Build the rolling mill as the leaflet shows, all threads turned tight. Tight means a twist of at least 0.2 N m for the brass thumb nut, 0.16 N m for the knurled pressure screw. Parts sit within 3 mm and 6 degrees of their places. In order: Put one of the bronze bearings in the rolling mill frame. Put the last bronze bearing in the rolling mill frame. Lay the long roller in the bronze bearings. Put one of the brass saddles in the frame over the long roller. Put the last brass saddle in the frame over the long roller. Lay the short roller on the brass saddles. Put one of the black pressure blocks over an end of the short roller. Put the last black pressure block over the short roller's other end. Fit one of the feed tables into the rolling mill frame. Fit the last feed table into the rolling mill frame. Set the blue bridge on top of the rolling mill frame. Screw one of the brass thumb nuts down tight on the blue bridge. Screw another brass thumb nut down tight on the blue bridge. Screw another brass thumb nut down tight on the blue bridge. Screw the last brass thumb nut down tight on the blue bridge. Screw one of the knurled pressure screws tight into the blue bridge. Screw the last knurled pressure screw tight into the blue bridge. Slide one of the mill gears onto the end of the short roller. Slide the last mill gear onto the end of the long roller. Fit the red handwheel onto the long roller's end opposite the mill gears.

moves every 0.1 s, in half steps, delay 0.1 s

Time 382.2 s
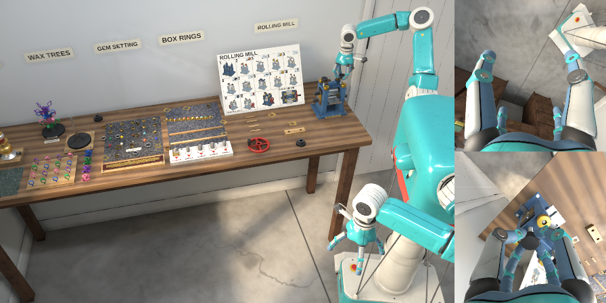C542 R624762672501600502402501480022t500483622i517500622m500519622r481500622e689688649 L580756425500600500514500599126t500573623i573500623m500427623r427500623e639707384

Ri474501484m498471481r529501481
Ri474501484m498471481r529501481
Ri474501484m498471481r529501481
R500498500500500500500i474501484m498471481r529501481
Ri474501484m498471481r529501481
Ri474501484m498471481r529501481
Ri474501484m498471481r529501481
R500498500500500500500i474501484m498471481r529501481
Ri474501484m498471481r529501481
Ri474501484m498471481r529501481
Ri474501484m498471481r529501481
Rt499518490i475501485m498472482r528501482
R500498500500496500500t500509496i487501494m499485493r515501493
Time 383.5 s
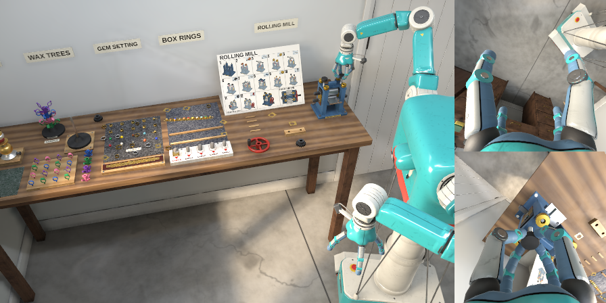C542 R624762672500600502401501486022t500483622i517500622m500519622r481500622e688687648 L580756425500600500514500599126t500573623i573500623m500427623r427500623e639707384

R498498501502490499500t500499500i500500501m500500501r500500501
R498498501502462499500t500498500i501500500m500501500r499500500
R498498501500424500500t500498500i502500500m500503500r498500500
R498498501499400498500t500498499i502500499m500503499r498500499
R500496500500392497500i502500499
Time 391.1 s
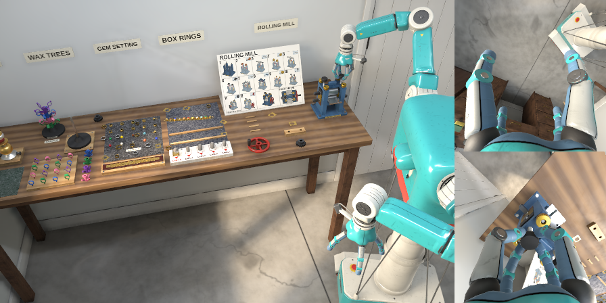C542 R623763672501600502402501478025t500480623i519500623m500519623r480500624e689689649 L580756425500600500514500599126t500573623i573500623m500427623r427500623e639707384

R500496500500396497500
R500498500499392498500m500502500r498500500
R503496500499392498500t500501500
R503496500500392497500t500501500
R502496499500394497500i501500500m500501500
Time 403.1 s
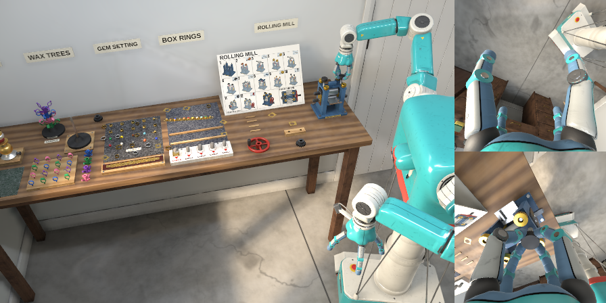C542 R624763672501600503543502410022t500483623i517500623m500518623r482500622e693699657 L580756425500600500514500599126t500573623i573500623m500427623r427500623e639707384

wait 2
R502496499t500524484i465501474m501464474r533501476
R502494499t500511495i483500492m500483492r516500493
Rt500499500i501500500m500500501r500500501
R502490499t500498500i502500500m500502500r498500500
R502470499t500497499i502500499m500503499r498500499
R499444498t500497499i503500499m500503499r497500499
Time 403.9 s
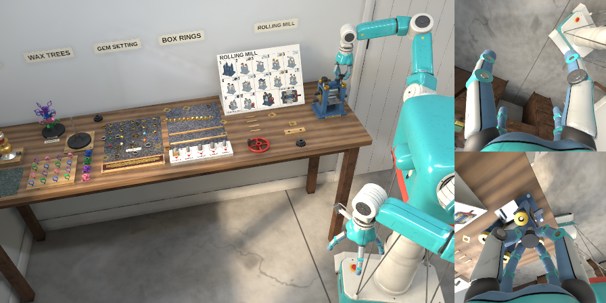C542 R624762672501600503543502410027t500480623i520500623m500520624r480500623e693699657 L580756425500600500514500599126t500573623i573500623m500427623r427500623e639707384

R499418496t500497500i504500500m500504500
R497402490t500497500
R490398477498500501500i503500500r498500500e487500503
R484410459t500498500e477492500
R472450435497500500500i501500500e474480490
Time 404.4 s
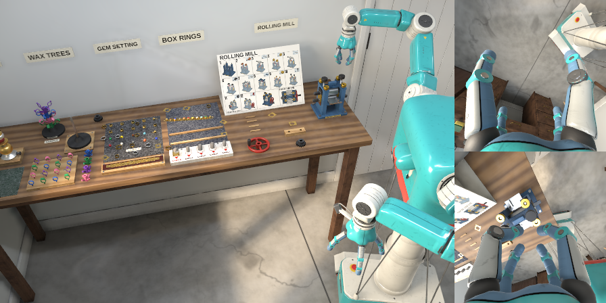C542 R622738669500600502543502410034t500477622i524500623m500524623r477500623e693698656 L580756425500600500514500599126t500573623i573500623m500427623r427500623e639707384

R465492416t500499501e472474484
R462530413
R466554420498500501500e474492495
R470570429497500502500
R475574438
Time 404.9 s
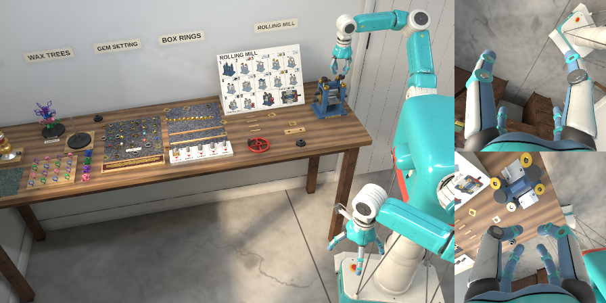C542 R613743647501600502543501410035t500475623i524500623m500524623r476500623e685693653 L580756425500600500514500599126t500573623i573500623m500427623r427500623e639707384

R482564454
R489548470498500501500
R496526488
R500506497
R502498499
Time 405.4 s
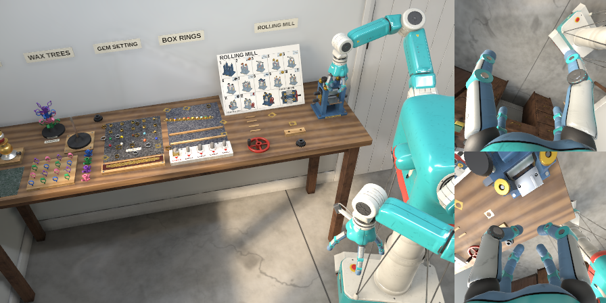C542 R609757639500600500543500410035t500475623i524500623m500524623r476500623e679690651 L580756425500600500514500599126t500573623i573500623m500427623r427500623e639707384

hold
hold
B504500501
B511500504
B518500507
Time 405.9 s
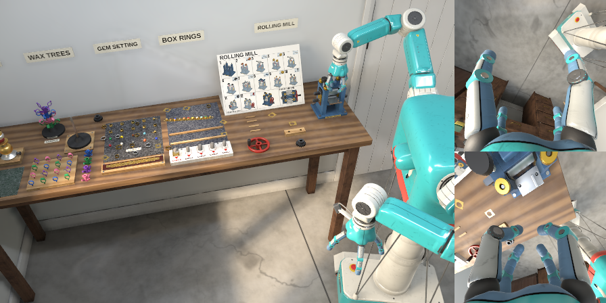C542 R608756639499600500543501410035t500475623i524500623m500524623r476500623e678690651 L580756425500600500514500599126t500573623i573500623m500427623r427500623e639707384

B526500512
B534501518
B540502525
R496498498 L499500498 B546502528
B552503528
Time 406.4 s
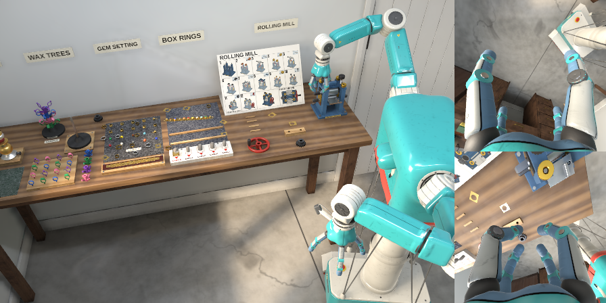C542 R587757639500600500546500411035t500475623i524500623m500524623r476500623e660690653 L565756425500600500511500599126t500573623i573500623m500427623r427500623e626707385

B558504529
B563505529
B567505527
B569505524
B570506521
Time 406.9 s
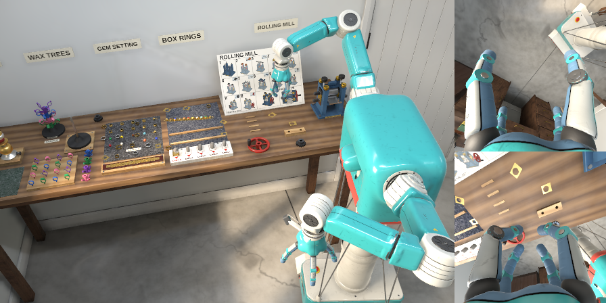C542 R542757633500600500555500416035t500475623i524500623m500524623r476500623e615690654 L542756418500600500500500600126t500573623i573500623m500427623r427500623e609707384

B572506518
R501498502 B572506514
L497498500 B571506513
B569506511
B566506505
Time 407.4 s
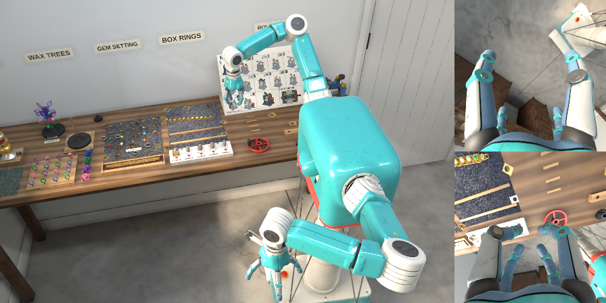C542 R491757621500600500564500423035t500475623i524500623m500524623r476500623e561690651 L517756407500600500488500599126t500573623i573500623m500427623r427500623e587707382

B563505503
B559505501
B554505501
B547505499
B541506496
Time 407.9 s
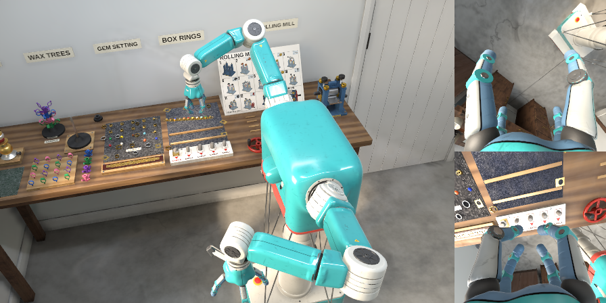C542 R451757608500600500570500429035t500475623i524500623m500524623r476500623e517690644 L494756397500600500481500598126t500573623i573500623m500427623r427500623e565707378

B535506493
B529506489
B521506486
B513506485
B506506486
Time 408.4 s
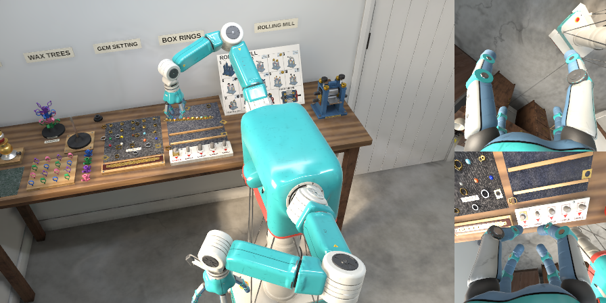C542 R433757602500600500572500431035t500475623i524500623m500524623r476500623e495690639 L481756392500600500478500598126t500573623i573500623m500427623r427500623e553707375

B507506484
B515505478
L494500499 B525504463
B535503443
R497502502 B544501426
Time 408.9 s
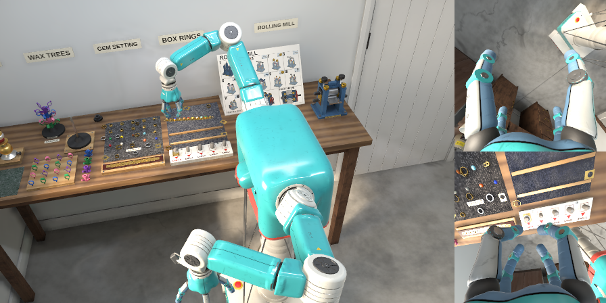C542 R429756605499600500569501428035t500475623i524500623m500524623r476500623e492690639 L468756394500600500482500598126t500573623i573500623m500427623r427500623e540707373

L498498501 B551499414
R501498502500502500500 L497498502 B558496411
L495498504 B562494409
B565493408
B565491414
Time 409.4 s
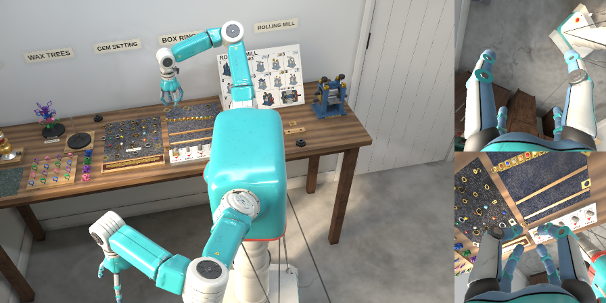C542 R428757627500600500546501411035t500475623i524500623m500524623r476500623e496691643 L407756413500600500510500600126t500573623i573500623m500427623r427500623e476707373

B563489427
B559488439
B552487457
R500498500 L505496496 B545486472
R502496499500498500500 B536485483
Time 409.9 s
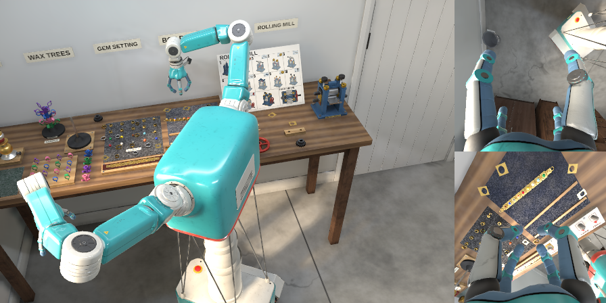C542 R433757650500600500518500402035t500475623i524500623m500524623r476500623e505691643 L350756451500600499539500592126t500573623i573500623m500427623r427500623e401707394

B526484493
R503496498 L505496496 B516483506
L508496497 B508482516
B503482513
B502483496
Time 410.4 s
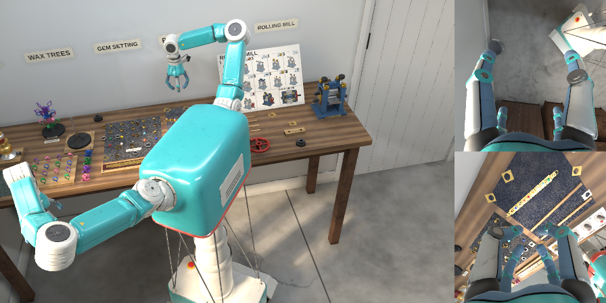C542 R430757654500600500514500401035t500475623i524500623m500524623r476500623e502690645 L340756459500600500542500591126t500573623i573500623m500427623r427500623e383707402

B502483482
R501500502 B502483474
R503498500 B501483465
B501482461
L498498501 B502481455
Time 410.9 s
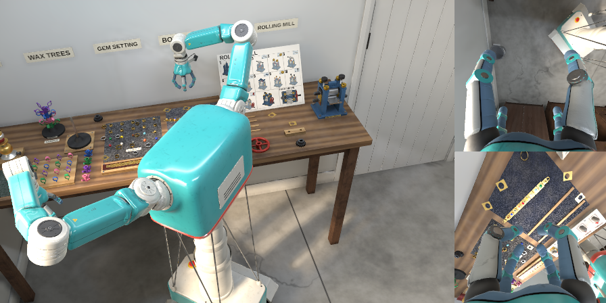C542 R440757656500600500507500400035t500475623i524500623m500524623r476500623e508690642 L335756468500600500549500587126t500573623i573500623m500427623r427500623e376707406

B502480449
R501500502 L500498503 B502479449
B502478446
B502476444
L500498503 B501475441
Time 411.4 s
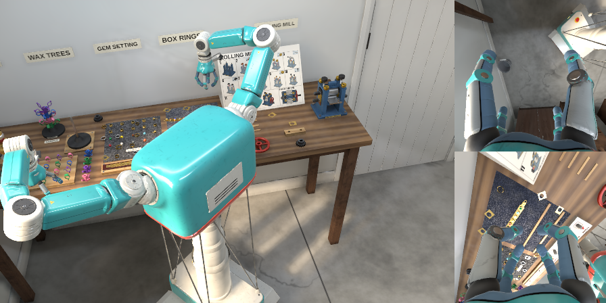C542 R467757657500600500486500401035t500475623i524500623m500524623r476500623e530691630 L325756495500600500566500575126t500573623i573500623m500427623r427500623e353707426

B501474434
R502496499 B501472430
L500498503 B500470429
B500469428
B500467424
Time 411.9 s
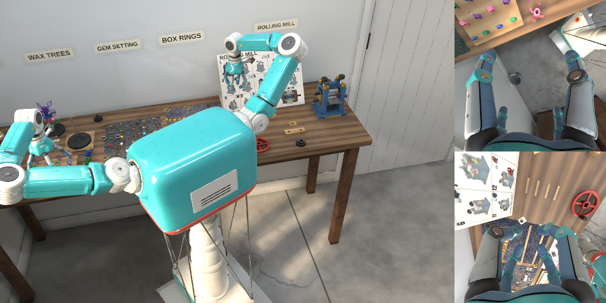C542 R501757651500600500460500408035t500475623i524500623m500524623r476500623e554691609 L320756533500600500584500555126t500573623i573500623m500427623r427500623e330707457

R500498500500502500500 B501464426
B500463431
R499498498500500500500 B500461432
L500498497 B500458435
B499456435
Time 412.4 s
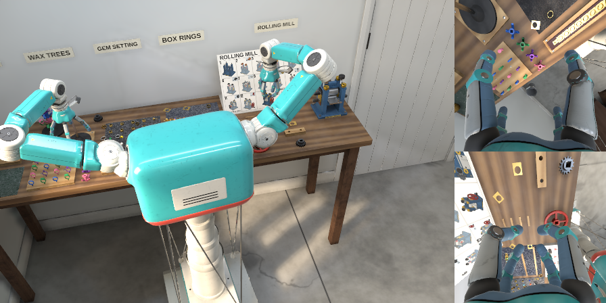C542 R537757632500600500432500427035t500475623i524500623m500524623r476500623e574691575 L328756579500600500597500524126t500573623i573500623m500427623r427500623e312707505

R503498500 B498454434
B498451438
B499449441
B500447441
B500445436
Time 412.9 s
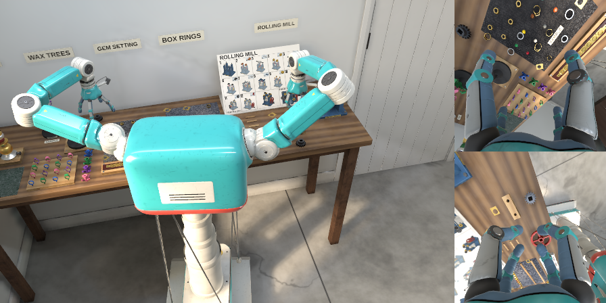C542 R562757607500600500414500449035t500475623i524500623m500524623r476500623e581691541 L347756615500600500600500496126t500573623i573500623m500427623r427500623e311707549

B502443433
B504442423
B507441432
B509442457
R494494502 B508441467
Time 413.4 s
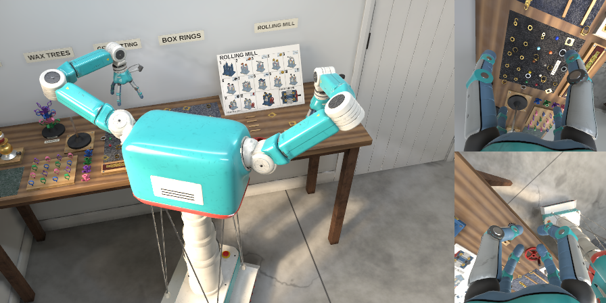C542 R580757576500600500403500474035t500475623i524500623m500524623r476500623e580691507 L376756643499600500595501469126t500573623i573500623m500427623r427500623e322707589

B507439474
B506438478
L502498499 B505437483
L496498498 B504436489
B504435496
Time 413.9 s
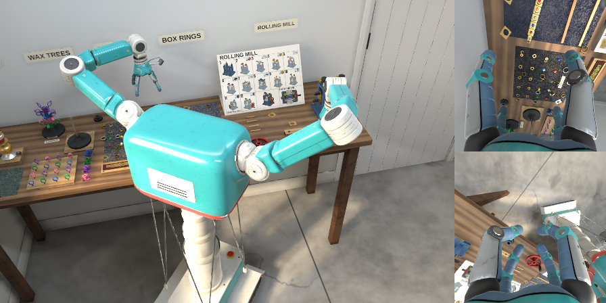C542 R586757559500600500401500490035t500475623i524500623m500524623r476500623e574691490 L394756657500600500589500454126t500573623i573500623m500427623r427500623e334707614

R500498500 B503435499
B502434501
hold
hold
hold
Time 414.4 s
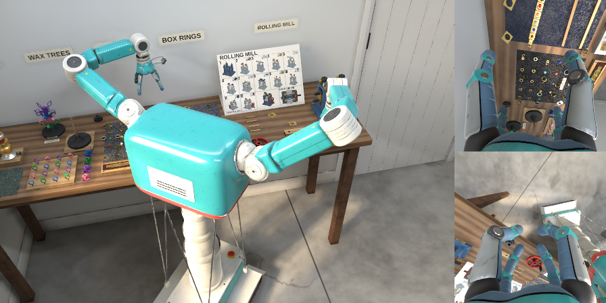C542 R586757559500600500400500491035t500475623i524500623m500524623r476500623e573691488 L396756659500600500588500453126t500573623i573500623m500427623r427500623e336707618

hold
hold
L495472496500486500500t500493500i493500500m500507500r507500500 B500500500
L488446491500468500500t500488500i488500500m500512500r512500500
L470432481500446500500t500489500i489500500m500511500r511500500
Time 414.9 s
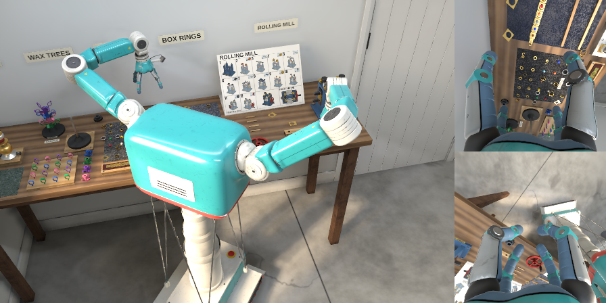C542 R586757559500600500400500491035t500475623i524500623m500524623r476500623e573690489 L395752659500600500591500460124t500569624i569500624m500431624r431500624e336707617

L441428467502426499500t500491500i489500500m500511500r511500500
R497496502 L423446463502416499500t500494500i489500500m500511500r511500500
L417470461499410498500t500495500i489500500m500511500r511500500
L415488462499406498500t500495500i489500500m500511500r511500500
R499498496 L417500465498406501500t500494500i489500500m500511500r511500500
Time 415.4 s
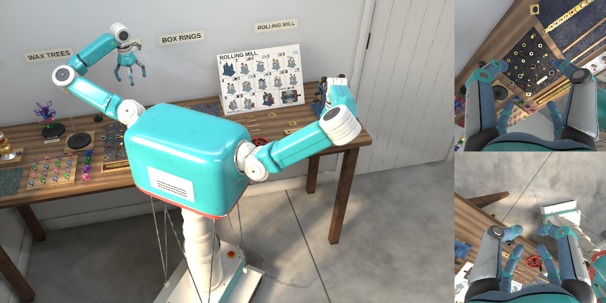C542 R586757559500600500400500491035t500475623i524500623m500524623r476500623e573690489 L378739650501600500595499531094t500556624i551500623m500449623r449500623e328713608

L421508473498406501500t500493500i489500500m500511500r511500500
R500498497 L425516482500408500500t500492500i495500500m500505500r505500500
L427522488500408500500t500491500i496500500m500504500r504500500e481508436
L427524491500406500500t500491500e488480426
L429526494500406500500t500498499i490500498m500510498r510500498e496462427
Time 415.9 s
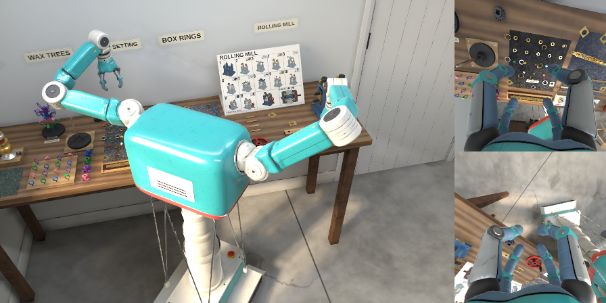C542 R586757559500600500400500491035t500475623i524500623m500524623r476500623e573691488 L357744645500600500536500593072t500544624i541500624m500459624r459500624e320721592

L432530500500408500500t500485496i473500492m500527492r527500492e501466439
L434534506500408500500t500495499i494500499m500506499r506500499e502478458
L435538510500406500500t500500501i508500502m500492502r492500502e502492476
L438542515500406500500e501496489
L439544519500408500500e502494496
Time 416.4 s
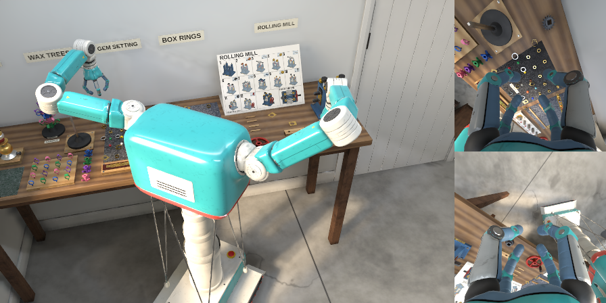C542 R586757559500600500400500491035t500475623i524500623m500524623r476500623e573691489 L338753646500600500451500587056t500537623i533500623m500467623r467500623e319715578

L442548523500408500500t500501500i504500500m500496500r496500500e502492503
L445550527500406500500e503494513
L449556532500406500500e503496523
L450562534500406500500e503496530
L454568538500408500500e503500540
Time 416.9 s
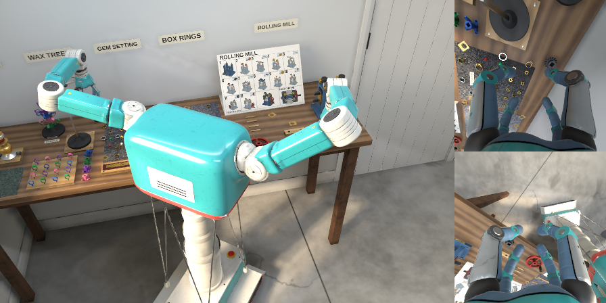C542 R586757559500600500400500491035t500475623i524500623m500524623r476500623e573691488 L323768653500600500402500518065t500539623i539500623m500461623r461500623e320713580

L459576542500408500500
L470582543501414502500
L483584541501424502500
L495570532500444500500
L502552522500464500500
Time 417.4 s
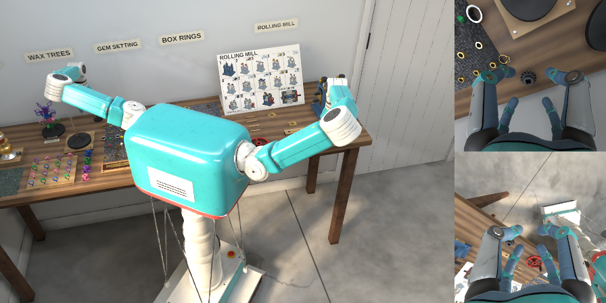C542 R586757559500600500400500491035t500475623i524500623m500524623r476500623e573691488 L315790664500600499417500444065t500539623i539500623m500461623r461500623e322713594

L503526510503482500500
L501506502
L500496500500500500500
hold
L500498500
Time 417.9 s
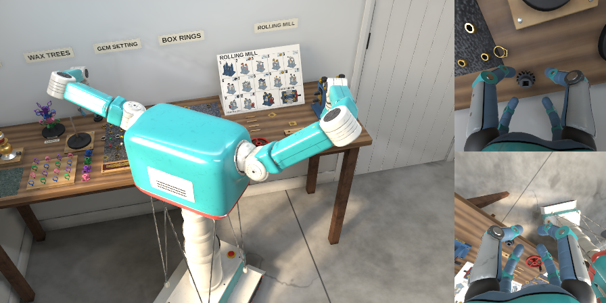C542 R586757559500600500400500491035t500475623i524500623m500524623r476500623e573690488 L316795666500600500425500434065t500539623i539500623m500461623r461500623e324714600

hold
hold
L506510508t500495500i495500500m500505500r505500500
L512524519
L514536522t500495500i495500500m500505500r505500500
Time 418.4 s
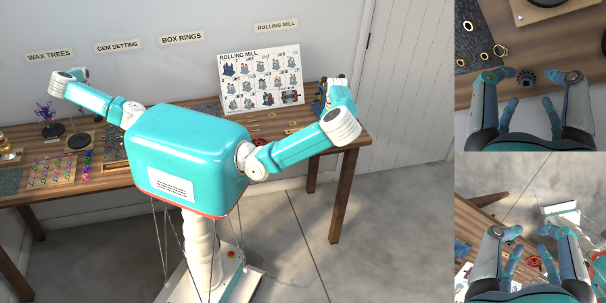C542 R586757559500600500400500491035t500475623i524500623m500524623r476500623e573690489 L317797668500600500424500434061t500537623i537500623m500463623r463500623e324714601

L512540519500502500500t500495500i495500500m500505500r505500500
L509536511t500495500i495500500m500505500r505500500
L504530505t500495500i495500500m500505500r505500500
L500516500t500495500i495500500m500505500r505500500
Lt500495500i495500500m500505500r505500500
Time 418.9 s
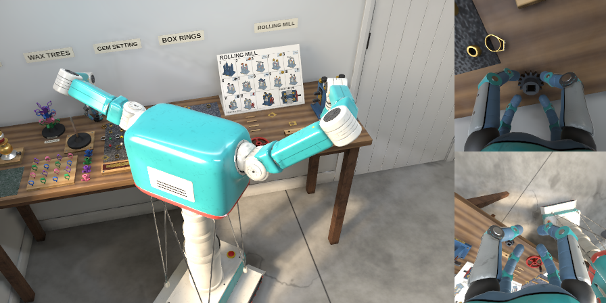C542 R586757559500600500400500491035t500475623i524500623m500524623r476500623e573690488 L319807671500600500424500435046t500529623i530500623m500470623r470500623e327717609

Lt500495500i495500500m500505500r505500500
Lt500495500i495500500m500505500r505500500
Lt500495500i495500500m500505500r505500500
Lt500495500i495500500m500505500r505500500
Lt500495500i495500500m500505500r505500500
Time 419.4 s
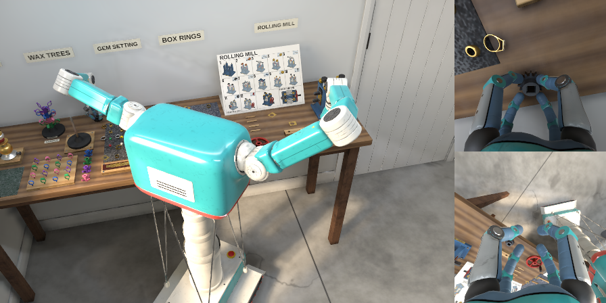C542 R586757559500600500400500491035t500475623i524500623m500524623r476500623e573690489 L319807671500600500424500435031t500522623i523500623m500477623r477500623e327717609

Lt500495500i495500500m500505500r505500500
Lt500501500i495500500m500505500r505500500
Li494500500m500501500r506500500
Lt500497499i498500499m500503499r502500499
Lt500488495i486500493m500514493r514500493
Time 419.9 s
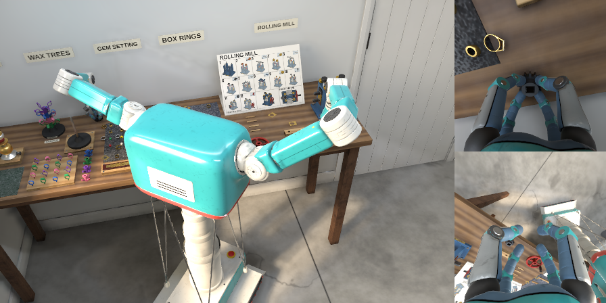C542 R586757559500600500400500491035t500475623i524500623m500524623r476500623e573690489 L319807671500600500424500435026t500520623i519500624m500480624r481500624e327717609

Lt500480490i475500484m500526485r525500484
Lt500477486i469500478m500532478r531500478
Lt500479487i470500479
Li471500481r530500480
L499492498t500480488i472500481
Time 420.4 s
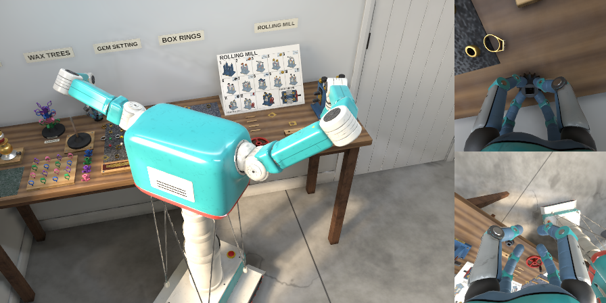C542 R586757559500600500400500491035t500475623i524500623m500524623r476500623e573690489 L319807671500600500424500435020t500516622i516500622m500482623r482500623e327717609

L495470491
L493446485502502499500
L496432475502522499500
L504428469500544500500e481492444
L524444472501570502500
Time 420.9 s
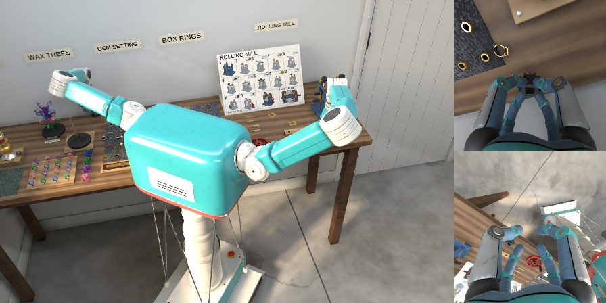C542 R586757559500600500400500491035t500475623i524500623m500524623r476500623e573690489 L318795667500600500417500444020t500516622i516500622m500482623r482500623e324714602

L540466477500590500500
L546480477498598501500
L544484481500598500500i472499482r530499480
L542486482500598500500i472499482r530499480e495504484
L541488484500598500500i472499482r530499480e495508486
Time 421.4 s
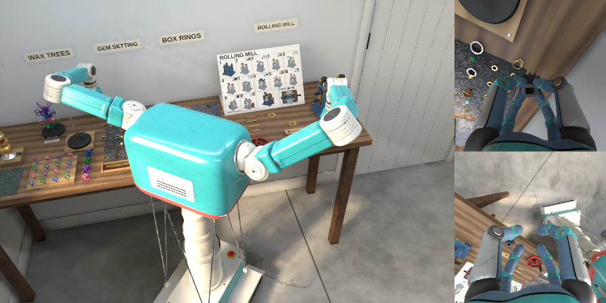C542 R586757559500600500400500491035t500475623i524500623m500524623r476500623e573690489 L328788661500600500403500525020t500516622i516500622m500482623r482500623e322713592

L540490487500598500500i472499482r530499480e497506490
L540490489501600502500i472498482r530498480e499502496
L538490491501600502500i472498482r530498480e499502498
L537490492500598500500i472498482r530498480e500502503
L536492495500598500500i473498482r530498480e500502503
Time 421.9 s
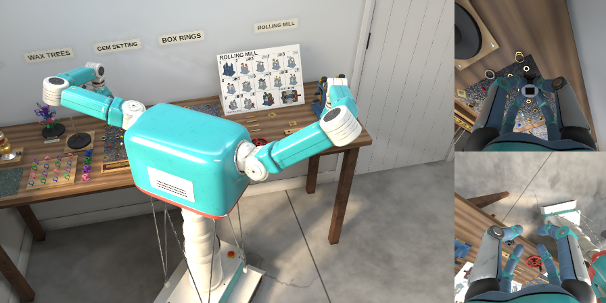C542 R586757559500600500400500491035t500475623i524500623m500524623r476500623e573690489 L339786658500600500462500592020t500516622i516500622m500482623r482500623e321714590

L538492496500600500500i473498482m499532478r530498479e500502503
L538492496500598500500i473498482m499532478r530498479e501502507
L538492496500598500500i473498482m499532478r530498479e502502509
L537492499500598500500i473498482m499532478r530498479e503502513
L536494500500600500500i473498482m499532478r530498479e504500515
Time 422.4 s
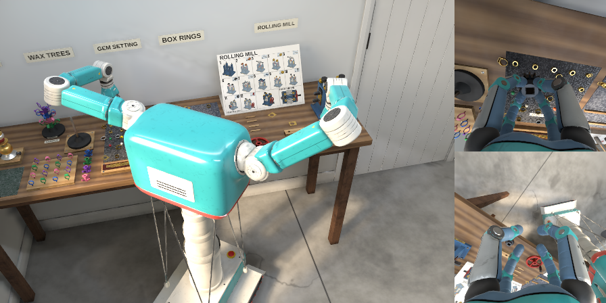C542 R586757559500600500400500491035t500475623i524500623m500524623r476500623e573690489 L349785657500600500551500586020t500516622i516500622m500482623r482500623e321715592

L537494502501600502500i473497482m499532478r530498479e505502519
L538494503501600502500i473497482m499532478r530497479
L538492506500600500500i473497482m499532478r530497479
L538494506500598500500i473497482m499532478r530497479
L539494508500598500500i473497483m499532478r530497480
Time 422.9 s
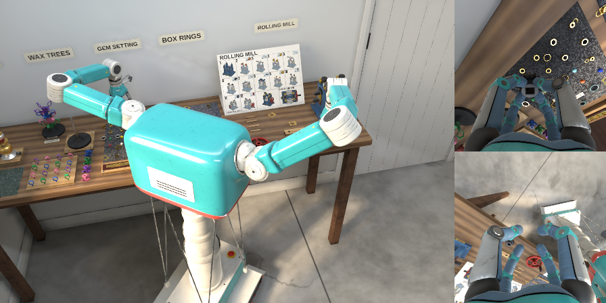C542 R586757559500600500400500491035t500475623i524500623m500524623r476500623e573690489 L360784658500600500599500510020t500516622i516500622m500482623r482500623e323715597

L539494511500598500500i473497483m499532478r530497480
L540494512500598500500i473497483m499532478r530497480
L541494514500598500500i473497483m499532478r530497480
L542496515501600502500i473497483m499532478r530497480
L543496517501600502500i473497483m499532478r530497480
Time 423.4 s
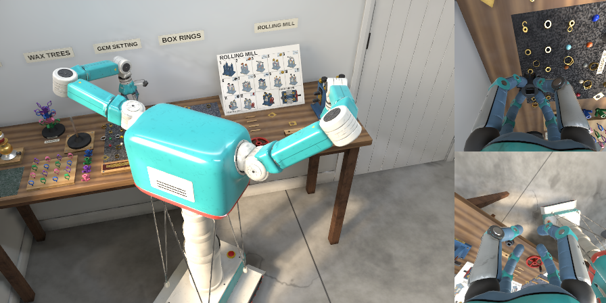C542 R586757559500600500400500491035t500475623i524500623m500524623r476500623e573690489 L371783661500600500568500427020t500516622i516500622m500482623r482500623e326714605

L547496522500598500500i473497483m499532478r530497480
L548496523500594500500i473497483m499532478r530497480
L543498522500578500500i473496483m499532477r530497479
L533500517500558500500i473496483m498532477r530497479
L519500508502532499500i473496483m498532478r530497480
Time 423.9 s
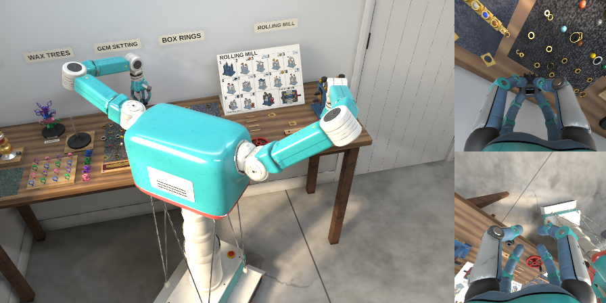C542 R586757559500600500400500491035t500475623i524500623m500524623r476500623e573690488 L383783667500600500493500400020t500516622i516500622m500482623r482500623e332714616

Li473496483m498531478r531496479
L499496498500502500500i473496483m498531478r531496479
Li473496483m498531478r531496479
Li473496483m498531478r531496479
Li474496483m498531478r531496479
